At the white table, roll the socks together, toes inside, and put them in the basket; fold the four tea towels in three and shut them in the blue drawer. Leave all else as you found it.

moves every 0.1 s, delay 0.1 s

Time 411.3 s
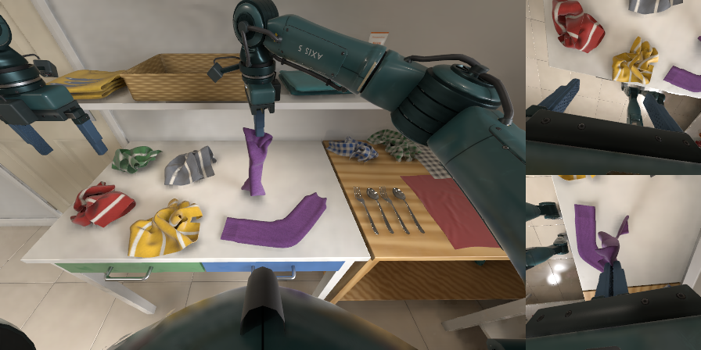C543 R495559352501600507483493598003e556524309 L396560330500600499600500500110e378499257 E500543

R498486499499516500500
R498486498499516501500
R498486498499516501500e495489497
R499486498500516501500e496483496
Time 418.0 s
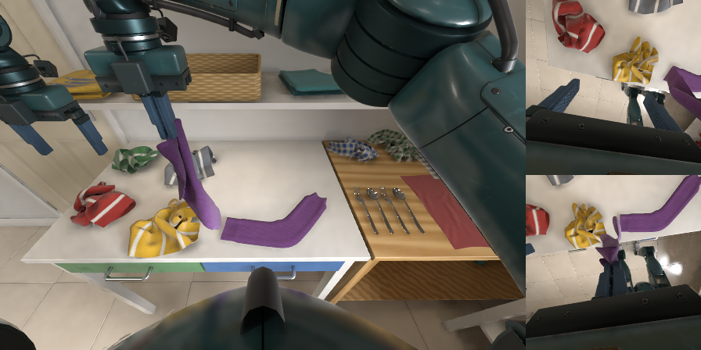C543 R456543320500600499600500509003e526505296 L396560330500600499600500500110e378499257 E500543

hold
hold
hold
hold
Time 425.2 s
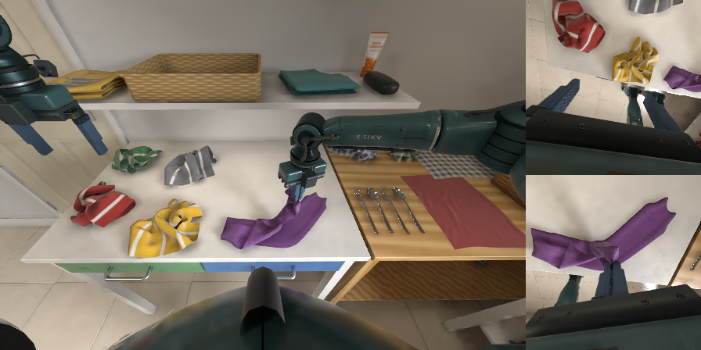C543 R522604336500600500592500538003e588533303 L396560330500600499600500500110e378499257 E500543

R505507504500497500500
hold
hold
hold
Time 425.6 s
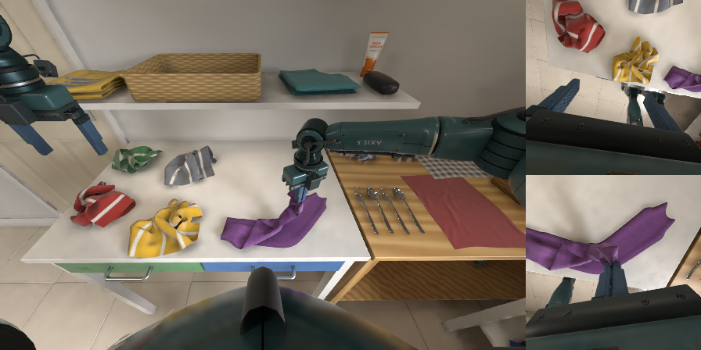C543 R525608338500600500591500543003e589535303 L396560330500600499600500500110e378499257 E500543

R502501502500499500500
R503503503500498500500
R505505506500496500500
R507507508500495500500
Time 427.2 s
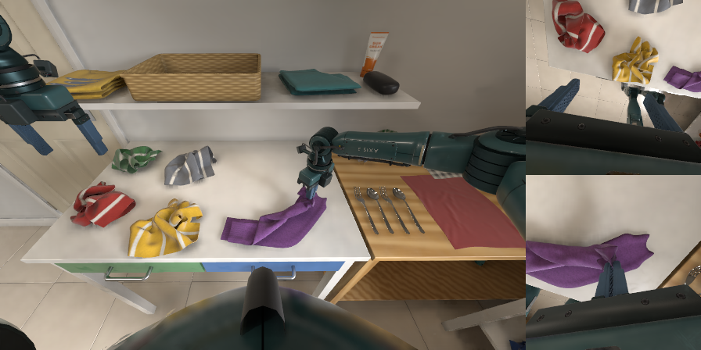C543 R538621352500600501576500565003e590542302 L396560330500600499600500500110e378499257 E500543

R510509511500496500500
R511509510500496500500
R510508510500496500500
R509507509500497500500
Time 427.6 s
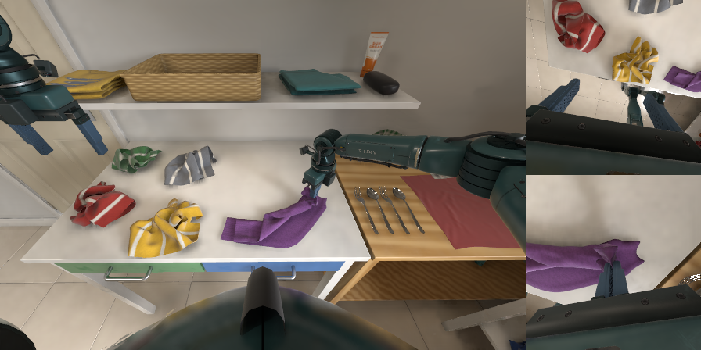C543 R542624357500600500572500570003e589545303 L396560330500600499600500500110e378499257 E500543

R506505507
R504504504501499500500
R502502502
R501501501500499500500
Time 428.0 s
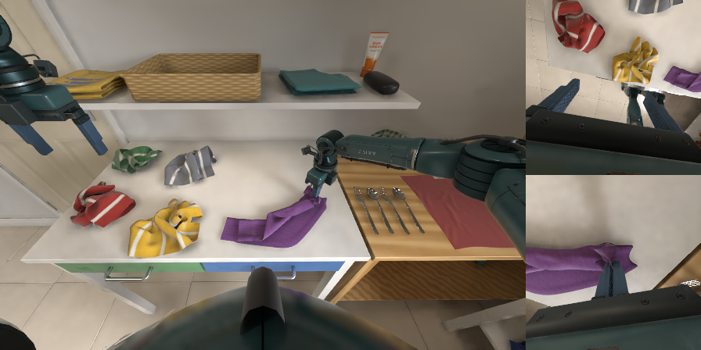C543 R544626359500600501570500571003e588546303 L396560330500600499600500500110e378499257 E500543

hold
hold
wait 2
L504502500
R500500499499500500500 L509506501500499500494
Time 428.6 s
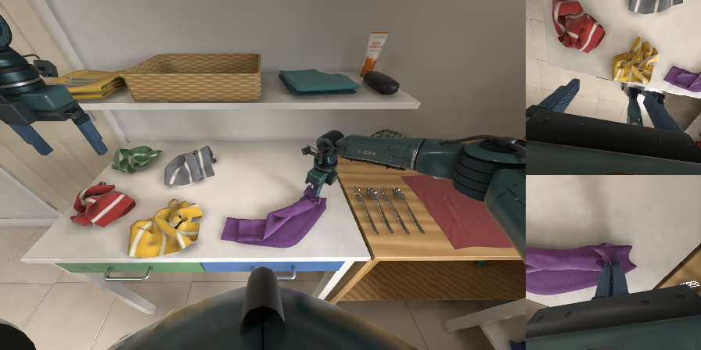C543 R544627360500600500570500572003e588547303 L396560330500600499600500500110e378499257 E500543

R500500499498500501500 L518510502500498500500
R499501499498500502500 L525514502500498500494
R499501499498500503500 L530517502500498500500
R499501499497500503500 L531518503500497500495
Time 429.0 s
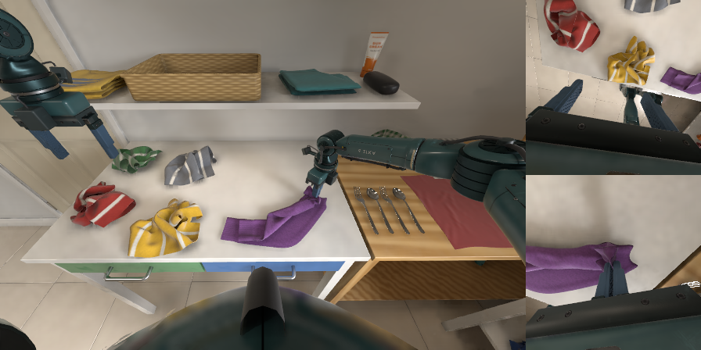C543 R544627359499600498570502572003e588547303 L403564331500600499600500502100e380498260 E500543

R499501499497500503500 L531518503500497500500
R499502499497500502500 L531518503500497500495
R499502498498500502500 L531518502
R499501498498500503500 L531518503501498499495e511501517
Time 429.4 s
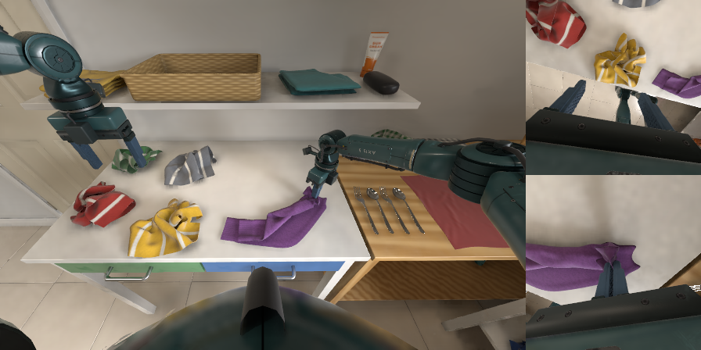C543 R544627359495600494570508571003e587548303 L416571332500600499600501506090e385496267 E500543

R499501499497500503500 L532518502501497499500e509505518
R499501499497500502500 L532518503500497500495e508510520
R499501499497500502500 L531518503500497500500e511508521
R499501499497500503500 L531519503500497500495e513507521
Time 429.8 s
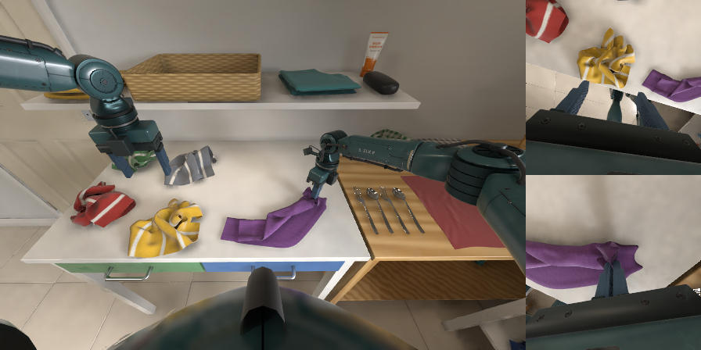C543 R543627358491599491569513571003e587549303 L429579333500600499600500510080e390498275 E500543

R499501499497500503500 L532518502500497499500e514508521
R499502498498500502500 L531518502500498499496e513512521
R499501499498500503500 L531518503501497500500e515511520
R499500499497500503500 L531518503501497500495e519508520
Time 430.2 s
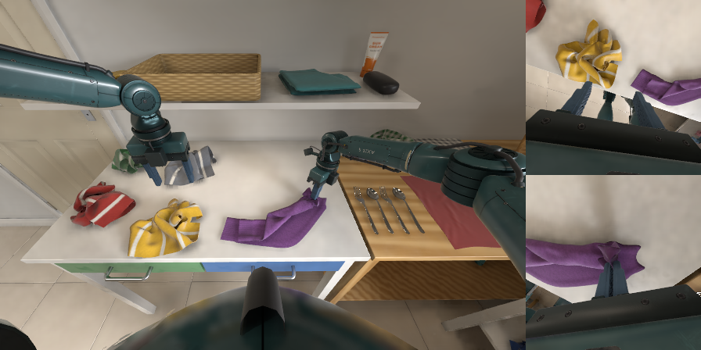C543 R543628358488598487569518570003e586551303 L442587334500600499599500514071e395501284 E500543

R499501499497500503500 L532517503500497499500e516514521
R498501498497500502500 L531517502500498499495e508528521
R499502498497500502500 L525515501500498500500e502532517
R499501499498500502500 L513509501e500520509
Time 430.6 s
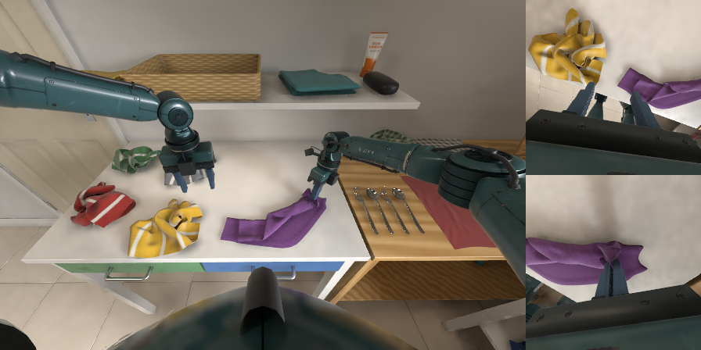C543 R542628357484597483568523569003e585552303 L455594335500600499598500518061e402508293 E500543

R500500500499500502500
R499500499
hold
hold
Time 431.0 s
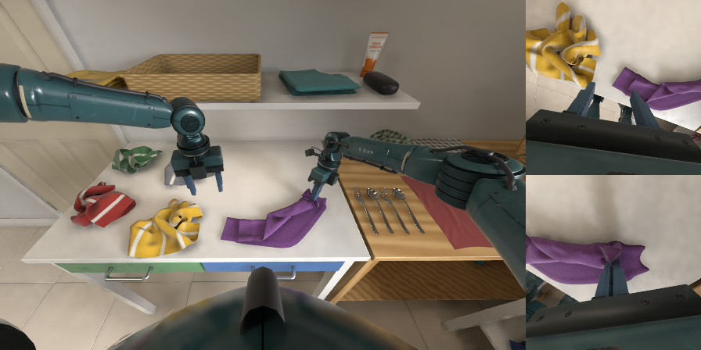C543 R542629357482596481568526569003e585553303 L459596335500600500598500519061e402513295 E500543

hold
L499499500
L496498500501500500500
L491497501501499502500
L486496502501499503500
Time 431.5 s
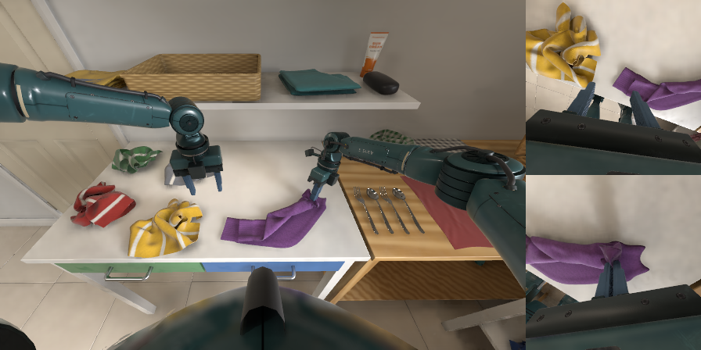C543 R542629357482596481568526569003e585553303 L458596335500600500598500519061e401513295 E500543

L482494504502498504500e496491493
L477492504502498505500e495488491
L473490503502497506500e493487489
L468488503503497506500e491487487
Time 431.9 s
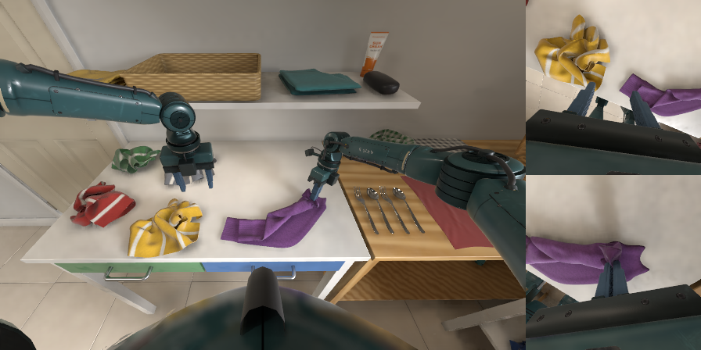C543 R542629357482596481568526569003e585553303 L451593337494600502598505522061e400510292 E500543

L464487502503496507500e490486485
L460485501503495508500e489486483
R500500500 L457483499502495508500e489485481
L454481497502494508500e488485478
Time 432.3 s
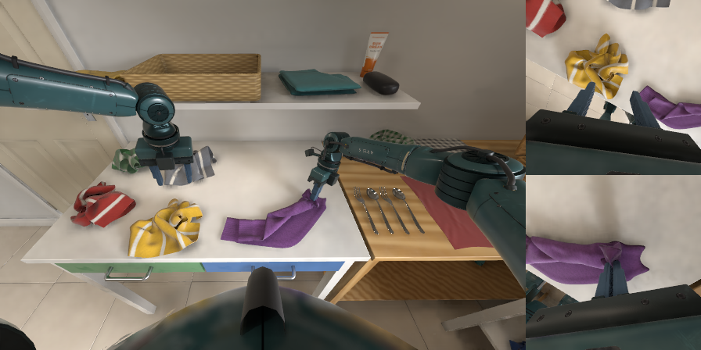C543 R542629357482596481568526569003e585553303 L436588337484599506595513527061e395504286 E500543

L452480494502494509500e487485475
L451480490502493509500e486487473
L449480487502492508500e485488471
L450481483502492507500e485489469
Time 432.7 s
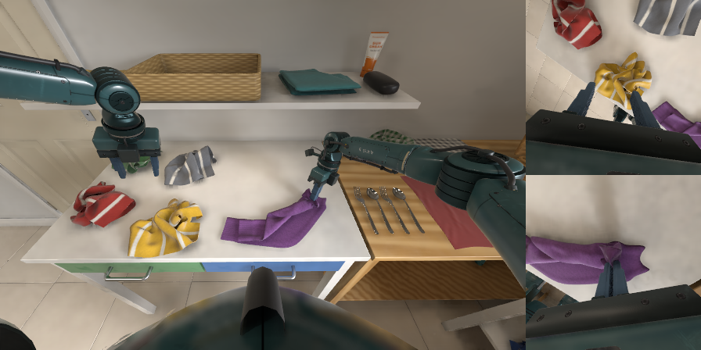C543 R542629357482596481568526569003e585553303 L416580335472596507590523536061e390498275 E500543

L451482480501492506500e485491467
L452484476500491506500e485495466
L454487473499491505500e485498466
L458490470499491504500e485501465
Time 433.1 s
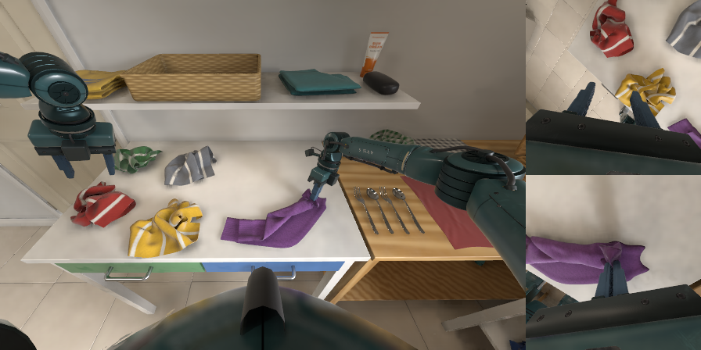C543 R542629357482596481568526569003e585553303 L396573327463593505583530547061e383495261 E500543

L462493468499491502500e485504465
L467497467498492501500e485508466
L472501467498493499500e486512467
L478505469498493498500
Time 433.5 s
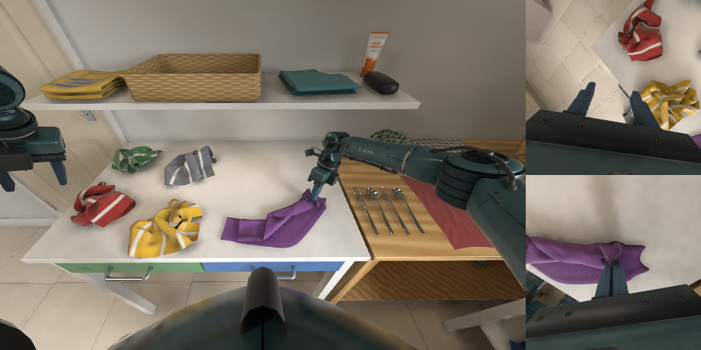C543 R542629357482596481568526569003e585553303 L380570314461592499576533556061e376497246 E500543

L483508471498494496500
L488510475499494494500e488520475
L493512480500495493500e488524477
L498513484500496492500e490525482
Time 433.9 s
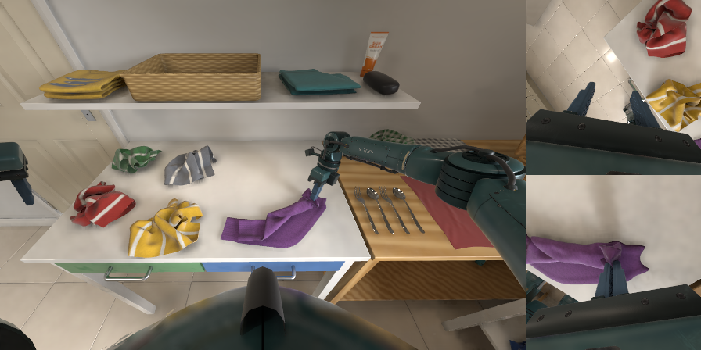C543 R542629357482596481568526569003e585553303 L372572302467594494573530562061e371505234 E500543

L503513488500497491500e491525485
L507513492501498491500e492526489
L510514496501499491500e492527492
L512514499501501490500e493528495
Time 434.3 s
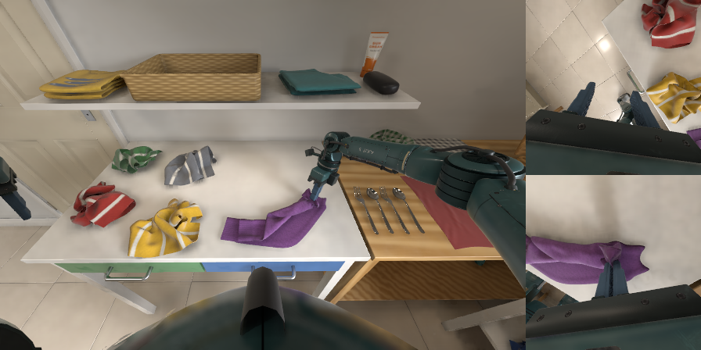C543 R542629357482596481568526569003e585553303 L373578296479598494573520566061e367515227 E500543

L515513502501502490500e494526499
L518511504501503491500e495525502
L520510506501504492500e496522505
L521508508501505493500e497520509
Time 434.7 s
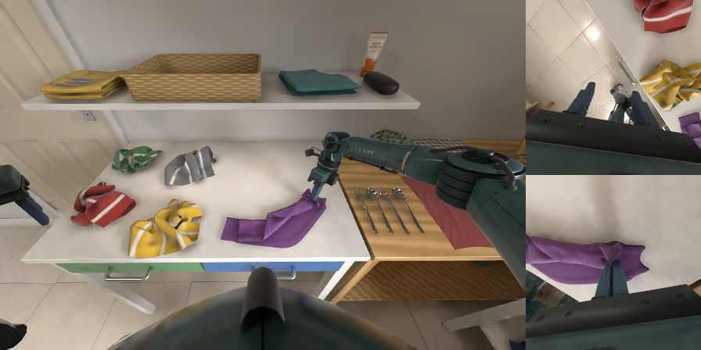C543 R542629357482596481568526569003e585553303 L379583297493600496576508564061e364526226 E500543

L522506510501506493500e497519512
L522503510501507494500e498516514
L521501510501507495500e498512515
L521501510501507496500e499510515
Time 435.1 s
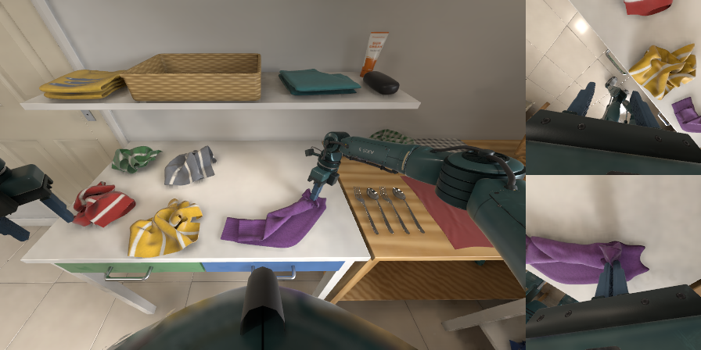C543 R542629357482596481568526569003e585553303 L388586301502600498582499557061e363534230 E500543

L520499511501508497500
L519498510501508498500
L517495509501507499500
Re501500500 L516495508500507500500e501501516
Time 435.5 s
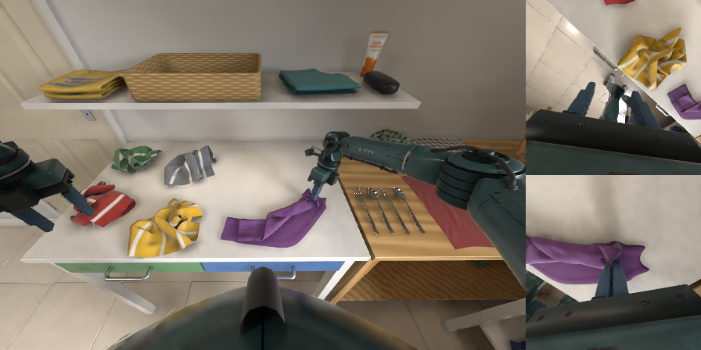C543 R542628357482596481568526569003e585553303 L397585305506600499588495548061e363537237 E500543

L514495508501507500500e502499515
Re500500500 L513494508501507501500e502496514
L512494506500506501500e503497513
L510493506501505501500e503497512
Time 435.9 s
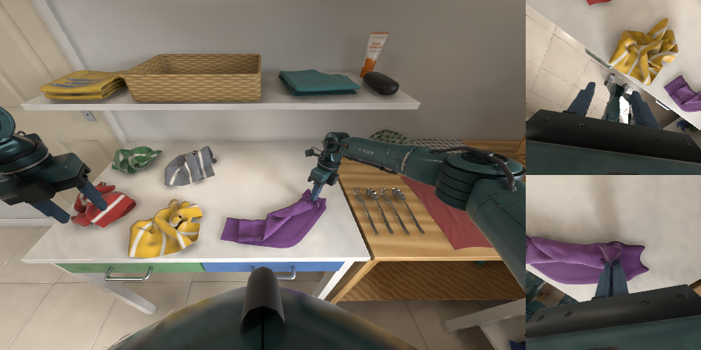C543 R542629357482596481568526569003e585553303 L403584308506600499592495539061e364538243 E500543

Re500500501 L508494505501505501500e502496510
L507494504501505502500e502495509
L506494504500504502500e502495508
L505495503500503502500e502494507
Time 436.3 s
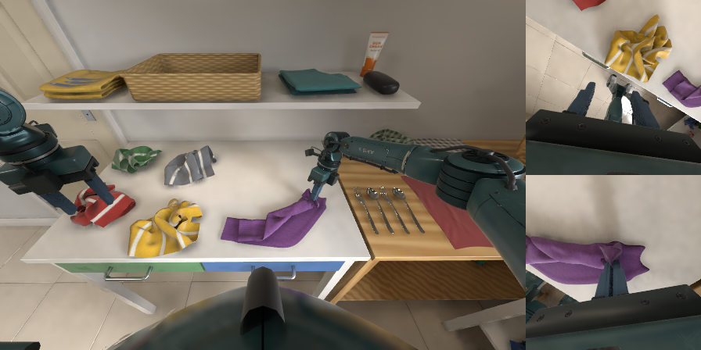C543 R542629357482596481568526569003e585553303 L406580311503600500595497532061e365536248 E500543

L503496503501502502500
L503496502501502501500
L502497502500502501500
L502498501
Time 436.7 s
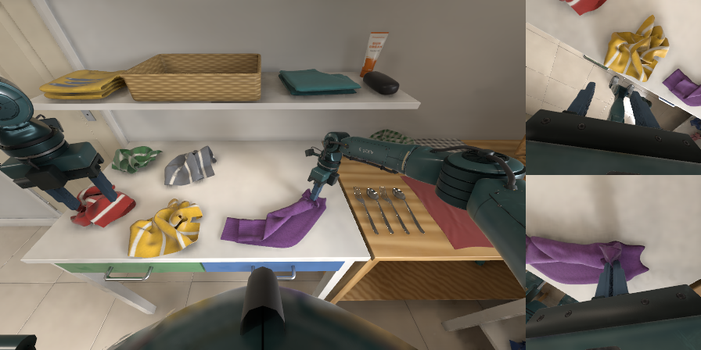C543 R542629357482596481568526569003e585553303 L408579312501600500596499528061e365534250 E500543

L501499501
hold
hold
L504502501500500500485
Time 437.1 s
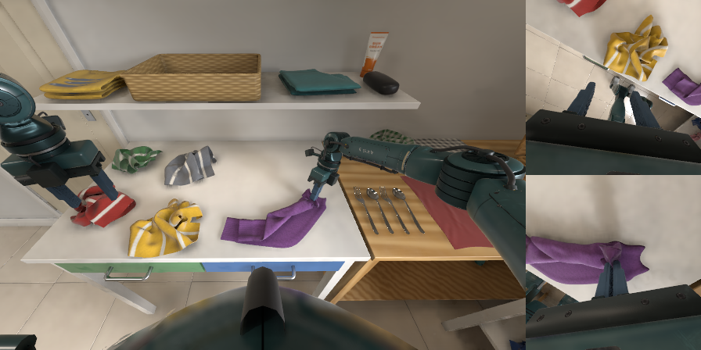C543 R542629357482596481568526569003e585553303 L409578312500600500596500527061e365534251 E500543

L510504503
R500500500499500501500 L518508506e504494513
R500501500 L524511508e507493520
L529512510e509496525
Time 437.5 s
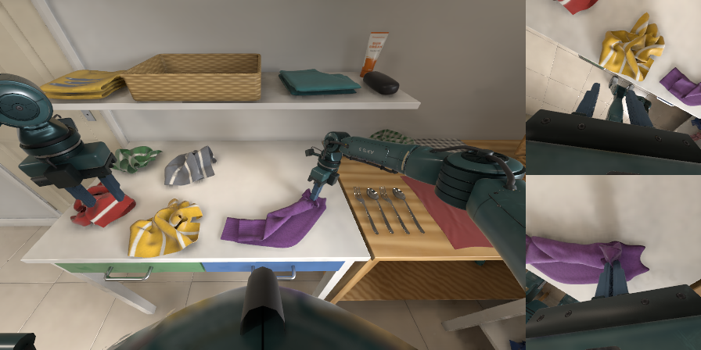C543 R542629357481596481568527569003e585553303 L414580314500600500596500527046e366533254 E500543

R499500499 L531513511
R499500499499500501500 L531513511
L531513511
R500501499499500501500 L531514511
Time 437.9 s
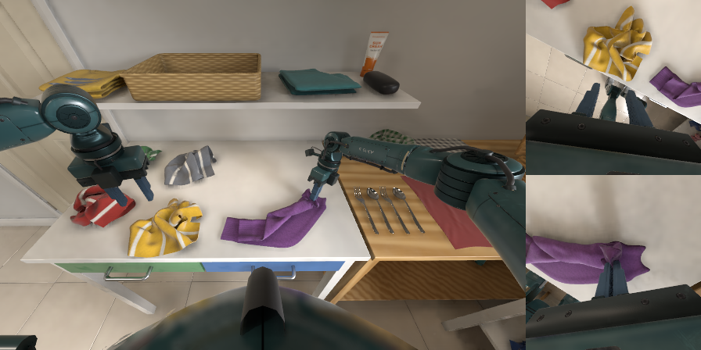C543 R542629357480596480567528568003e585553303 L427585318500600500596500527046e371532265 E500543

R499500499499500501500 L532514511
L531514511
R499501500499500501500 L531513511
L531513510
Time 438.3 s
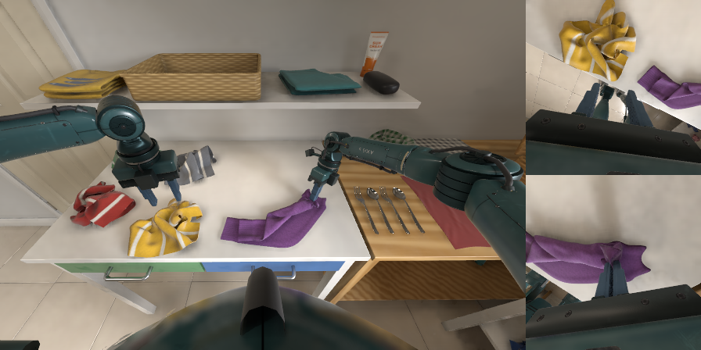C543 R542629356479596479567530568003e584553303 L440591323500600500596500527046e378532277 E500543

R499501499499500501500 L532514511e523500526
L532514511
R500500499499500501500 L531513511
L530513511500500500500
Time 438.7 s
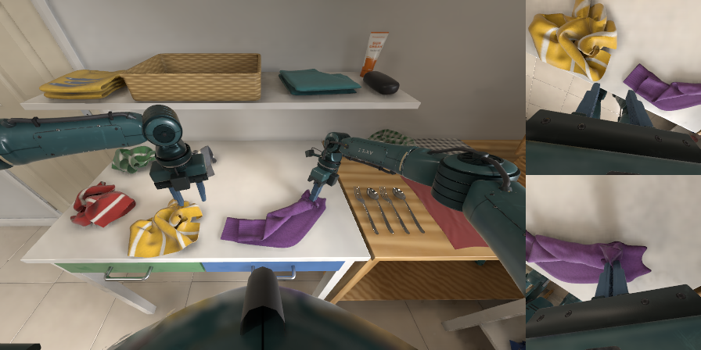C543 R541629356478595478567531568003e584554303 L453597327500600500596500527046e387533289 E500543

R499501499499500501500 L531513511
L532514511
R499501499499499501500 L532514511
L532513511
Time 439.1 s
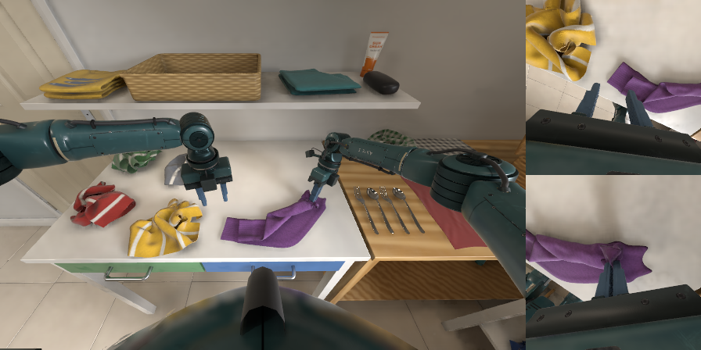C543 R541629356477595477566532567003e584554303 L467603332500600500596500527046e398536297 E500543

R499500499499500501500 L531513511
L531514511e530504514
R499501499499500501500e500501500 L531514510e532505513
R500500500e498499501 L530515509
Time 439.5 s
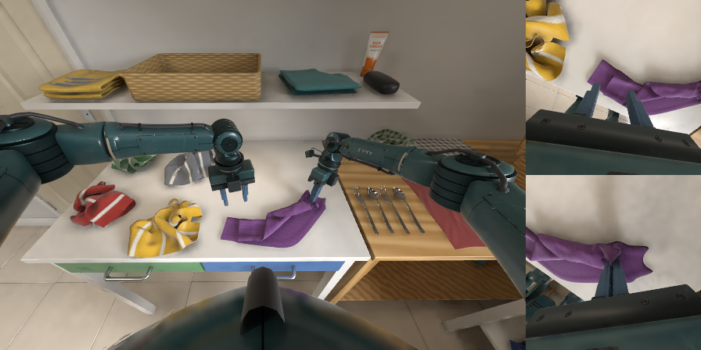C543 R541629356476594476566534567003e583554303 L480609336500600499596500527046e411539304 E500543

L530518506
R500500500 L530519506
L529520505
L529519505
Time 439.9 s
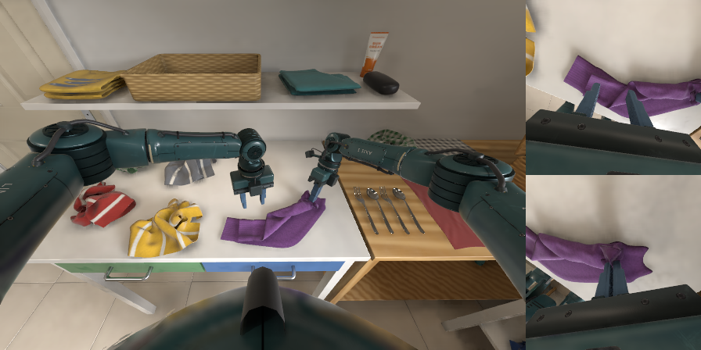C543 R541630356476594475566534567003e583555304 L493617339500600499596500527046e424543308 E500543

L526517505
L519512503
L513508502
L506504501
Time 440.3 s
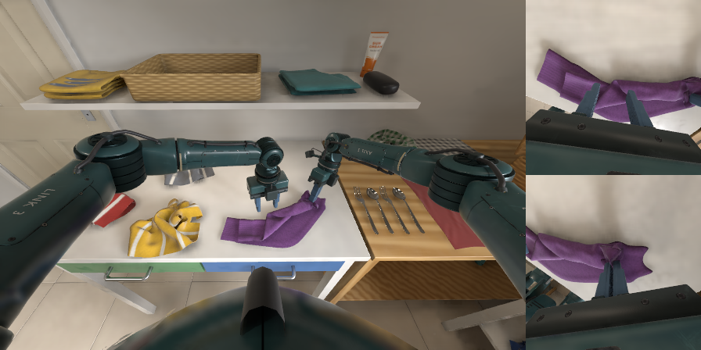C543 R541630356476594475566534567003e583554304 L502623340500600499596500527046e435548309 E500543

hold
hold
hold
L500502500500501501500
L500505500
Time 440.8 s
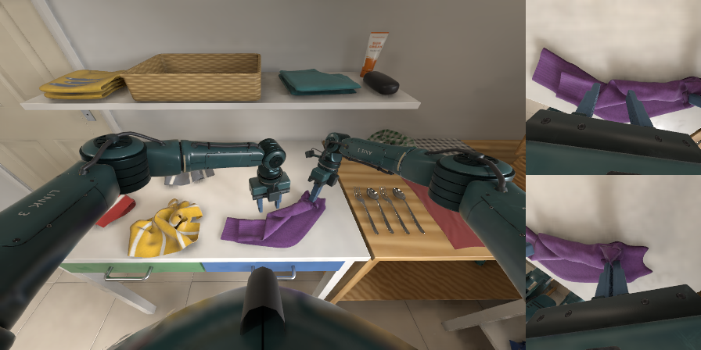C543 R541630356476594475566534567003e583554304 L503624340500600500596500527046e437549309 E500543

L500511499500502500500
L501514498501502500500
L501517497501503500500
L501516497500503500500
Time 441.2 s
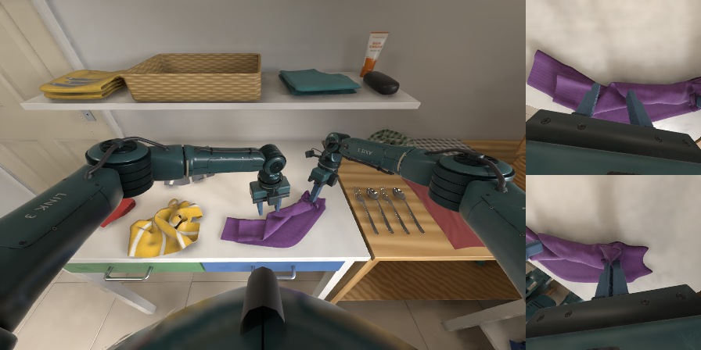C543 R541630356476594475566534567003e583555304 L504628340500600500597500524046e438551309 E500543

L500512498500502500500
L500508499
hold
L500501500
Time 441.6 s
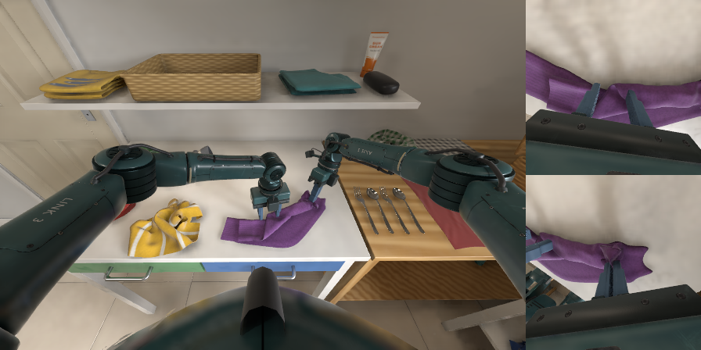C543 R541630356476594475566534567003e583554304 L504633339500600500598500522046e438554308 E500543

hold
hold
L500500500500500500490
hold
L500500500500500500492
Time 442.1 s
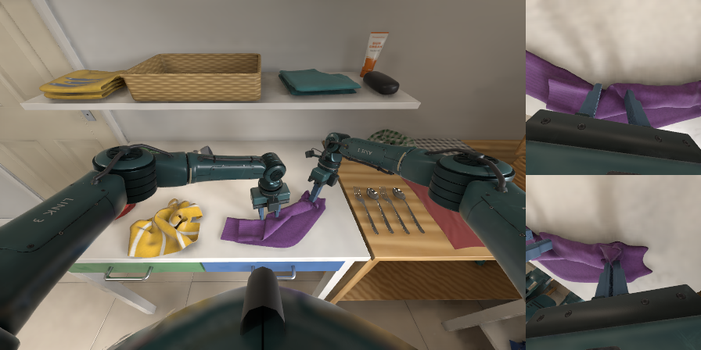C543 R541630356476594475566534567003e583554304 L504633339500600500598500522036e439554308 E500543

hold
L500500500500500500490
hold
hold
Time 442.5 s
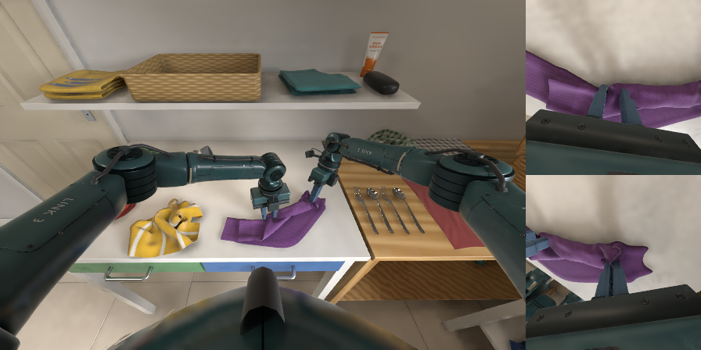C543 R541630356476594475566534567003e583554304 L504633339500600500598500522022e439554308 E500543

hold
L500500500500500500490
hold
L500500500500500500497
hold
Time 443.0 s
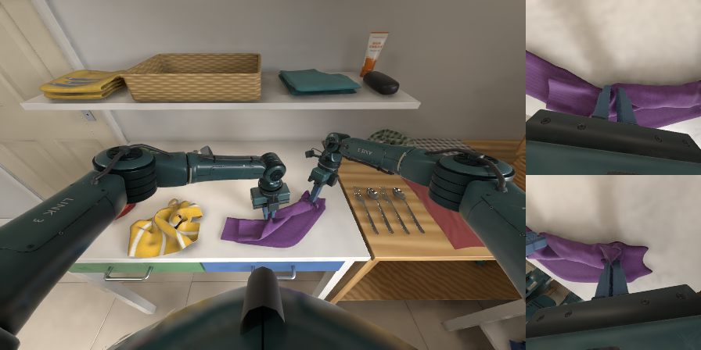C543 R541630356476594475566534567003e583554304 L504633339500600500598500522012e439554308 E500543

hold
hold
L500500500500500500495
L500500500500500500495
hold
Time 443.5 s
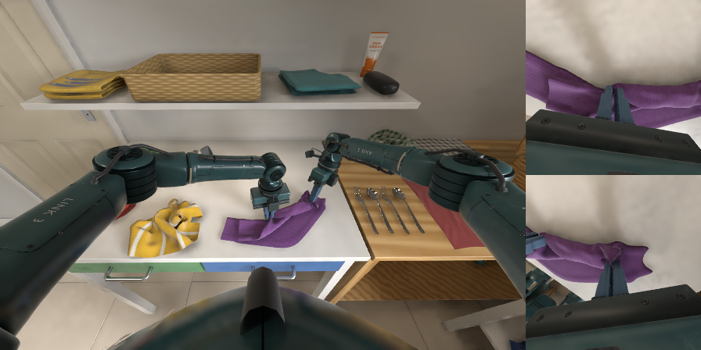C543 R541630356476594475566534567003e583554304 L504633339500600500598500522002e439554308 E500543

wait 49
L500498500
L500494499
L501489497
L502486496
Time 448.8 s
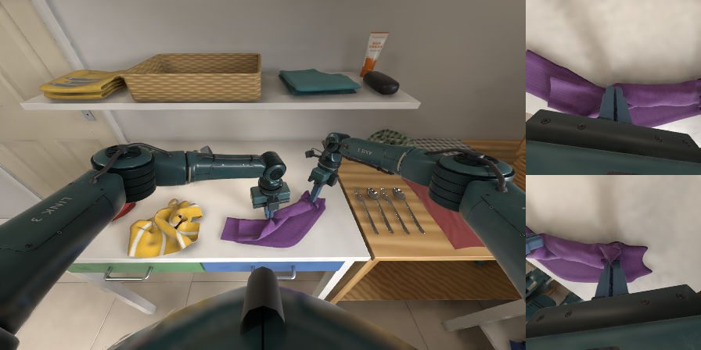C543 R541630356476594475566534567003e583555304 L504631339500600501598500522002e438554309 E500543

L502483495e497487502
L502483495
L503486492
L504490489
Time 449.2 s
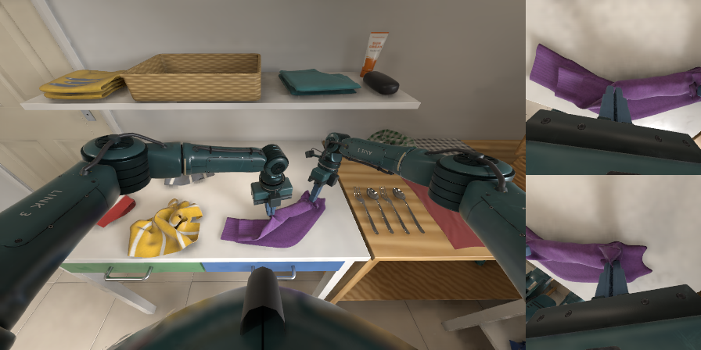C543 R541630356476594475566534567003e583555304 L505625337500600501598500522002e437549309 E500543

L505495486
L505498483
L506499482
L506500483
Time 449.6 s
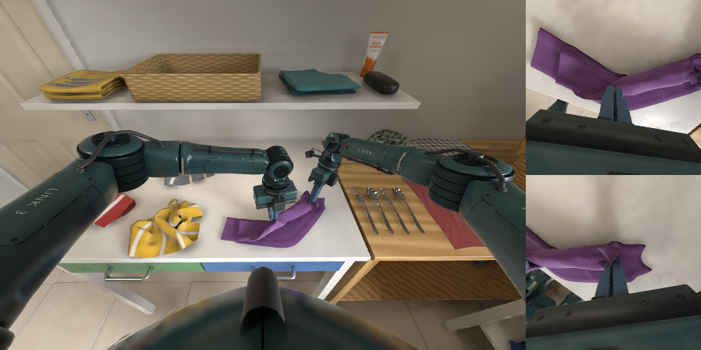C543 R541630356476594475566534567003e583555304 L507622330500600501598500522002e436548309 E500543

L506502484
L505506484
L504510485
L504512486
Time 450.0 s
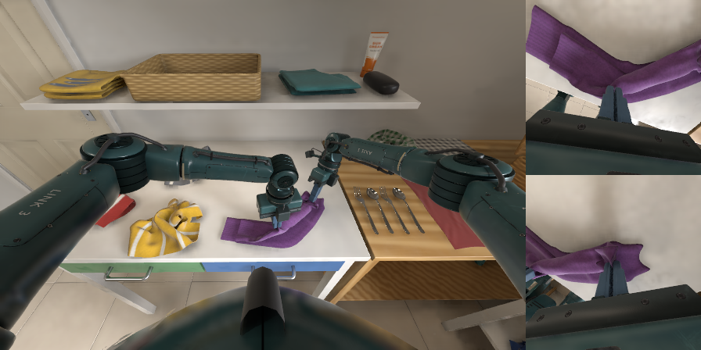C543 R541630356476594475566534567003e583555304 L509624324500600501598500522002e437549309 E500543

L504512487
L504511488e506502500
L503509491e505501500
L502505494e503502500
